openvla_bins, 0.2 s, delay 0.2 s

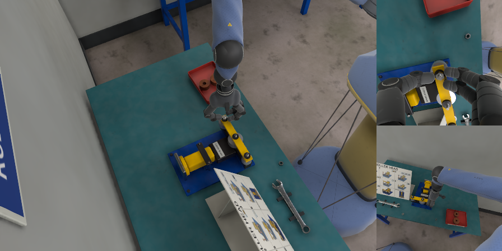R 143 -31 1244, 8 51 86, 99 -16 0, 17, tips 0 -21 159, 15 19 160, -15 19 160. Base. Camera 1182, -8 -51 -86

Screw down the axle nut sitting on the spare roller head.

128 128 128 122 91 66 29 128 128 128 128 128 128 128 128 128 128 128 128
